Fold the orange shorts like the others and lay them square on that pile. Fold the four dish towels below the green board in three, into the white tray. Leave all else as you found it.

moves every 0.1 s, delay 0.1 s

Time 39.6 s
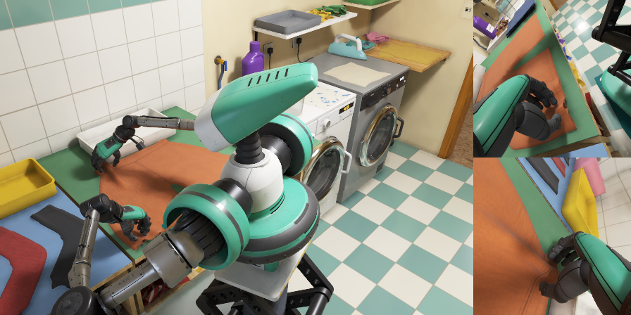C533 R372717565475594524425497434042t514518624i521575625m504575625r487576621l473578609e479662548 L423719471499600503439501421032t515474623i521428625m504426625r487426622l472424609e422675372

R501495499 L500496499
R501495500 L500496499
R501495500 L500496500t500501500
hold
L500499500
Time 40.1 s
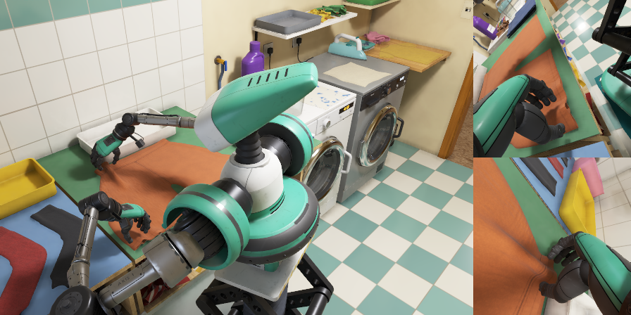C533 R372715564475594524425497434042t514518624i521575625m504575625r487576621l473578609e480662549 L422717471499600503439501421041t515481624i521425625m504425625r487424622l472423609e422675372

hold
hold
R497497498t501504500i500497500m500497500r500496500l500497500 L499500498t500497500i500503500m500503500r500503500l500503500
R495495496t501512498i499495499m500497499l500496500 L498500496t501488498i500505499m500503499
R494495495500500501500t500502500i500499500m500498500r500499500l500499500 L497500496t500498500i500501500m500502500l500501500
R495497496t501508499i500496500m500498500r500499500l500498500 L498500497t501492499i500504500m500503500l500501500
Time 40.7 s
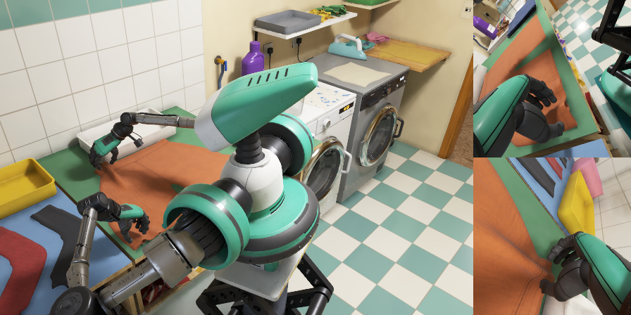C533 R370713563475594524425497434032t515525623i521572625m504573625r487573621l473575609e478661547 L421717470499600503439501421031t515474624i521429625m504427625r487427622l472425609e422674371

R495499496t502519495i500489498m500494499l500499500 L499501498t500504501i500499501m500501501
R496500497t500502500i500499500m500499500 L499501499
R496503497t499492502i500503501 L499502500
R496506498 L500502500
R497508497 L500503499
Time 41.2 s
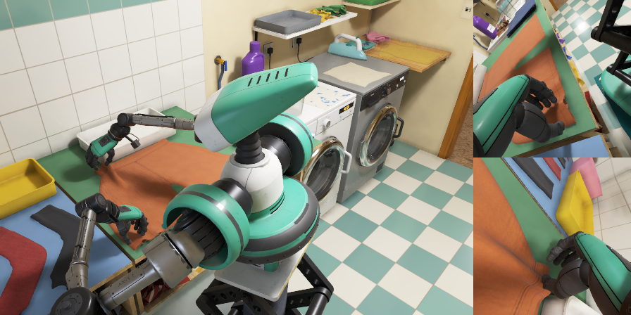C533 R368714561475594524425496434031t515524624i521571626m504571625r488573621l473574609e474660541 L421718469499600503439501421035t515478625i521428626m504428626r487427622l472425609e423674370

R498508497i500501500 L500504499
R498508498t500499500 L500504500
R499507497e490500483 L500504500
L500504500
R501502499 L500504500
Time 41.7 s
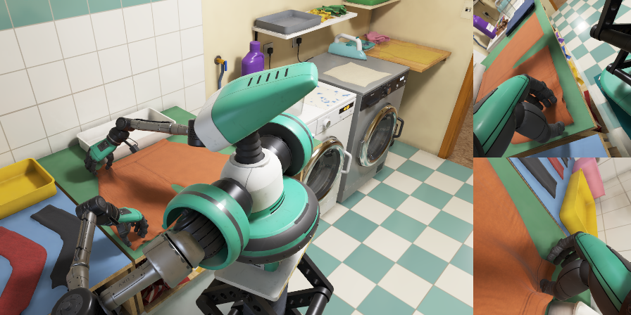C533 R367718560474594524425496434034t515522625i521572626m504571625r488573621l473574609e471661535 L421720469499600503439501421035t515478625i521428626m504428626r487427622l472425609e423675370

hold
R500500500
hold
L500500499
hold
hold
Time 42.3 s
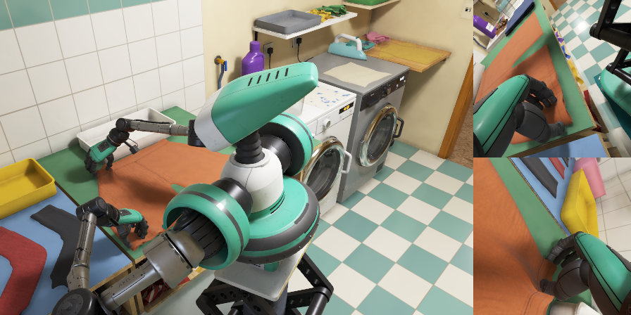C533 R367718560474594524425496434034t515522625i521572626m504571625r488573621l473574609e471661536 L421721469499600503439501421035t515478625i521428626m504428626r487427622l472425609e423675370

hold
R501501500 L500501500
R501502500 L500502500
R501502500 L501502500
R500502499 L501502500
R501502500
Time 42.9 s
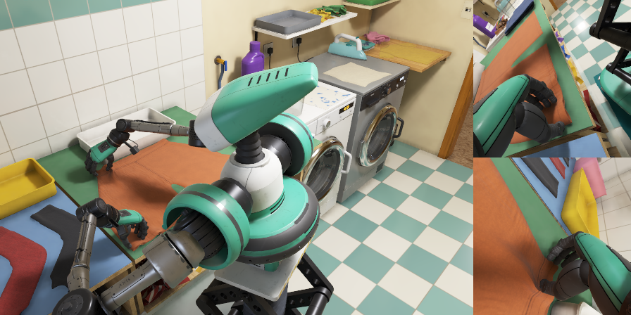C533 R367719560475594524425496434034t515522625i521572626m504571625r488573621l473574609e472662536 L421722469499600503439501421035t515478625i521428626m504428626r487427622l472425609e423675370

R501501500 L500501500
L500501500
hold
R500500500
hold
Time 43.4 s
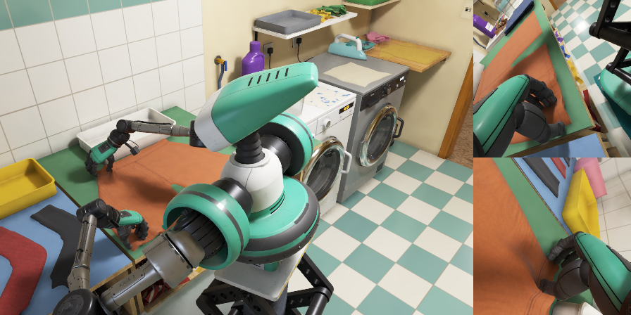C533 R367719560475594524425496434034t515522625i521572626m504571625r488573621l473574609e472662537 L421722469499600503439501421035t515478625i521428626m504428626r487427622l472425609e423676370

Li500501500
Lm499499499
R499499502501501501500
R500500502502502503500
R502501501503502504500 Li501500499
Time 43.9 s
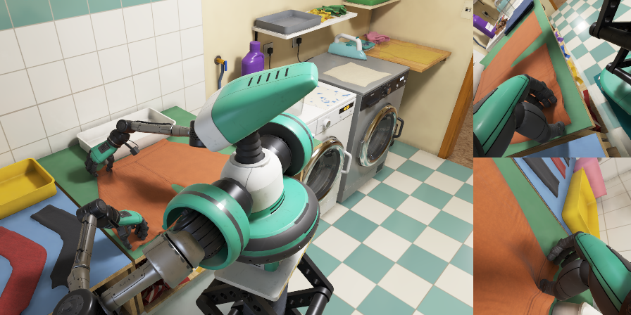C533 R367719560474593525424496435034t515522625i521572626m504571625r488573621l473574609e475665541 L421722469499600503439502421035t515478625i521428626m504428625r487427622l472425609e423676370

R503502501504502503500 L501500501499500501500
R502501500504502503500 L501501501m501501501
R502501500503502504500
R502501500502502503500
Li500500501
